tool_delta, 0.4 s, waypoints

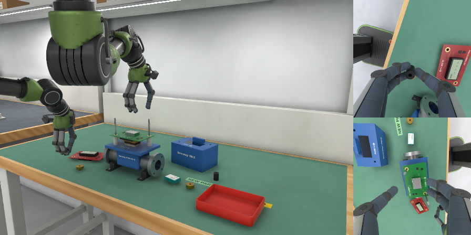R -127 159 936, 0 100 0, -59 0 -81, 59, tips 0 -38 145, 12 37 146, -12 38 146. L -411 328 958, 0 100 0, 24 0 97, 8, tips 0 13 145, 12 -12 146, -12 -13 146. Base. Camera 404, 0 21 98, 100 0 0

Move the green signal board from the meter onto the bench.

R468512515500500493501t500500500i500500500m500500500 L518495528500500496492t500493497i500506498m500506498 B500500500
